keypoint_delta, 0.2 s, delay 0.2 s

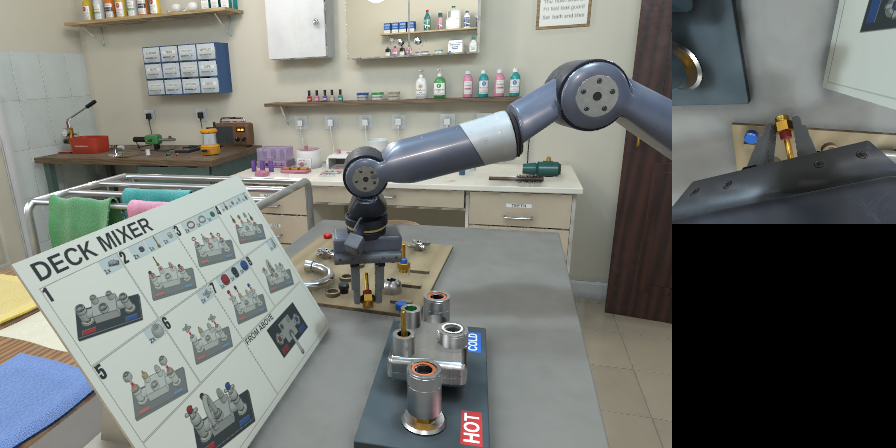R 40 370 806, 0 99 10, -100 0 -2, 26. Base. Camera 416, -1 28 96, 100 4 0

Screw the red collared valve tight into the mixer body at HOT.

R510522483453458613506458608 B500500500
